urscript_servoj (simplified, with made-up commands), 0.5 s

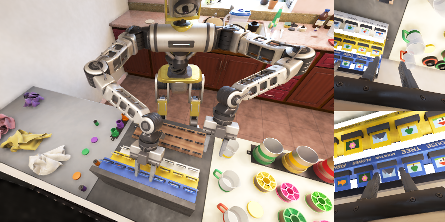R joints 89 21 -102 77 -122 70 -100, 621 -123 142, 53 -15 -84, 26 96 0, 46. L joints 97 41 -102 105 69 -63 56, 533 129 186, 48 -13 -87, 26 97 0, 46. Torso joints 389. Base. Camera 794 -10 714, -64 -7 -76, -7 100 -3
right: servoj([1.5544, 0.3739, -1.7756, 1.3397, -2.1231, 1.2130, -1.7442])
right: rq_move(148)
left: servoj([1.6935, 0.7100, -1.7818, 1.8272, 1.2036, -1.0946, 0.9738])
left: rq_move(148)
set_torso([0.389])
set_base([0.000, 0.000, 0.0000])

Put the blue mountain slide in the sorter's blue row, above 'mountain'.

right: servoj([1.5977, 0.4046, -1.7620, 1.4482, -2.1102, 1.2792, -1.6987])
set_base([0.000, 0.000, -0.0003])
